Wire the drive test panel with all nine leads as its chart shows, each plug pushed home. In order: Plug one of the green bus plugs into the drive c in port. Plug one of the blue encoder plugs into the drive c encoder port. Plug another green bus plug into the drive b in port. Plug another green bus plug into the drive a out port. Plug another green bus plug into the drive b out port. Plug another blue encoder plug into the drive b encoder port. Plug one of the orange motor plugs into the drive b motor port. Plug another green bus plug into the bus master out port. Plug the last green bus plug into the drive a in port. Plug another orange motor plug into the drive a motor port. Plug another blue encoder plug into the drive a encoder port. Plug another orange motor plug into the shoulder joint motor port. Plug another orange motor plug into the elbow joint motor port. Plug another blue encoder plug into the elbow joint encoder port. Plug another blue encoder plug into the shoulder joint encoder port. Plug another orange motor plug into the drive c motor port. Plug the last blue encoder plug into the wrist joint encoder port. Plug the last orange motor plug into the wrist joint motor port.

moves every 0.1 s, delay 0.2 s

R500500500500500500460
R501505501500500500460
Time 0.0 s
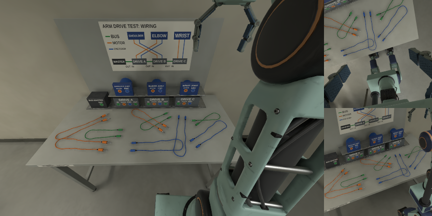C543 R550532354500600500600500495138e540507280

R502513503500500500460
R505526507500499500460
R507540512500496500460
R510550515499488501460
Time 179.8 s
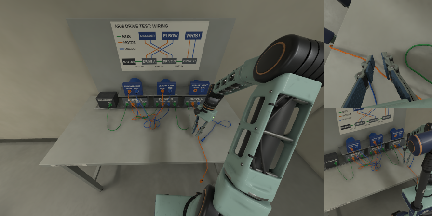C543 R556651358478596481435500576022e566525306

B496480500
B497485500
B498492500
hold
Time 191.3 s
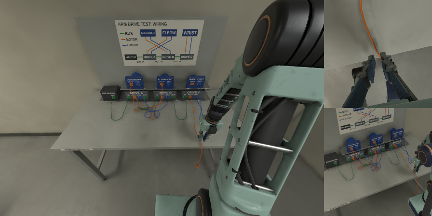C543 R564652347500600505600500503017e546512293

R500515500
hold
hold
hold
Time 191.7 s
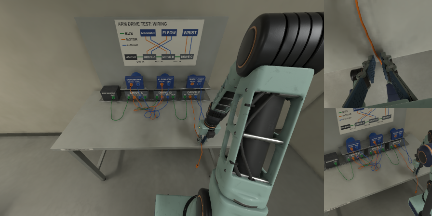C543 R564660346500600505600500503017e548516299

hold
R500503499
R499505500
R499506500
R500505500
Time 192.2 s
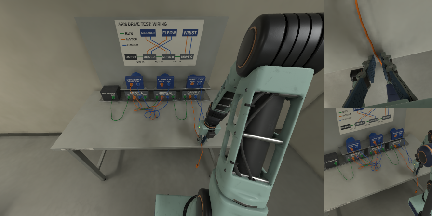C543 R564660346500600505600500503017e548516299

R500505500
R500506500500500500483
R500500500
hold
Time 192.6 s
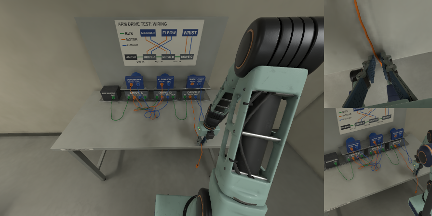C543 R564663347500600505600500503017e549517301

hold
hold
hold
hold
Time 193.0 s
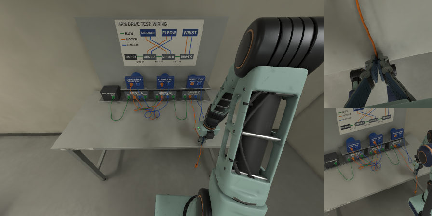C543 R564663346500600505600500503003e549517301

hold
hold
hold
R500494502
